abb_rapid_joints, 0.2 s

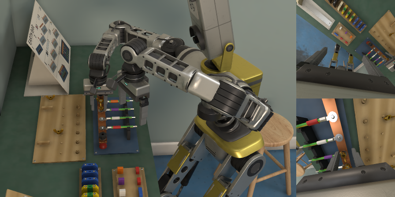R joints 69 77 -68 126 -93 94 -16, 338 -307 73, 0 0 -100, 90 -44 0, 38. L joints 131 18 -100 85 -52 97 -114, 402 46 312, 0 0 -100, 0 -100 0, 110. Torso joints 337. Base. Camera 986 986 1152, -46 -67 -58, -84 54 4
T_ROB_R: MoveAbsJ [69.1,76.9,-67.6,126.1,-92.6,94.4,-15.8], vmax, fine, tool0;
T_ROB_R: g_MoveTo 37.8;
T_ROB_L: MoveAbsJ [131.0,18.5,-99.9,85.1,-51.8,97.3,-114.2], vmax, fine, tool0;
T_ROB_L: g_MoveTo 110.0;
Set_torso [336.9];
Set_base [0.0,0.0,0.0];

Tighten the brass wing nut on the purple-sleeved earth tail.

T_ROB_R: MoveAbsJ [69.0,73.8,-67.0,121.7,-93.4,95.5,-17.5], vmax, fine, tool0;
T_ROB_L: MoveAbsJ [130.9,18.5,-99.9,85.0,-51.8,97.3,-114.3], vmax, fine, tool0;
Set_base [0.1,0.0,0.0];
